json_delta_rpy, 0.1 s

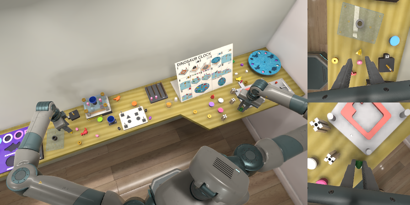R 363 -569 879, 0 0 -100, -86 -51 0, 19. L 662 479 941, 0 0 -100, 98 18 0, 38. Base. Camera 61 143 2041, 44 -16 -88, -40 -92 -3

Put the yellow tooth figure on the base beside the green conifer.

{"right": {"position": {"x": 2.0, "y": 5.6, "z": 16.0}, "rotation": {"roll": 0.0, "pitch": 0.1, "yaw": -0.2}, "grip": 0.00}}
